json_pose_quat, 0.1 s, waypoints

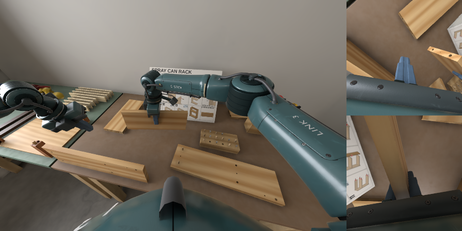R 516 81 118, 4 2 -100, -100 0 -4, 18. L 428 342 161, 32 -18 -93, 39 -87 30, 0. Base. Head 0 42. Camera 113 0 513, 74 0 -67, 0 -100 0
{"right": {"position": [0.516, 0.081, 0.118], "rotation": [0.022, -0.707, 0.706, -0.010], "gripper": 0.018}, "left": {"position": [0.428, 0.342, 0.161], "rotation": [0.124, 0.958, 0.221, 0.137], "gripper": 0.000}, "base": [0.000, 0.000, 0.000], "head": [-0.001, 0.735]}

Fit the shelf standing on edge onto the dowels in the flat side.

{"right": {"position": [0.519, 0.082, 0.171], "rotation": [0.107, -0.644, 0.757, -0.035], "gripper": 0.001}, "left": {"position": [0.427, 0.342, 0.161], "rotation": [0.120, 0.958, 0.225, 0.131]}, "head": [0.004, 0.735]}
